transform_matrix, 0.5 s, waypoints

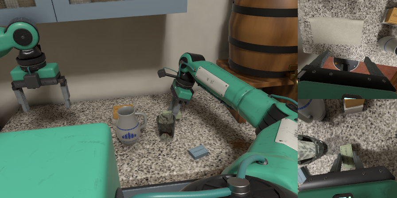R 709 -323 44, 0 34 -94, 100 0 0, 34. L 584 76 201, 0 0 -100, 0 -100 0, 110. Camera 3 -183 527, 86 -6 -50, -10 -99 -5
right matrix: -0.005 1.000 0.001 0.709 0.941 0.004 0.339 -0.323 0.339 0.002 -0.941 0.044; gripper: 0.034
left matrix: 1.000 0.000 -0.002 0.584 0.000 -1.000 0.002 0.076 -0.002 -0.002 -1.000 0.201; gripper: 0.110

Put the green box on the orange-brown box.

right matrix: -0.004 1.000 0.000 0.740 0.941 0.004 0.338 -0.194 0.338 0.001 -0.941 0.095; gripper: 0.026
left matrix: 1.000 0.000 -0.002 0.585 0.000 -1.000 0.001 0.077 -0.002 -0.001 -1.000 0.200
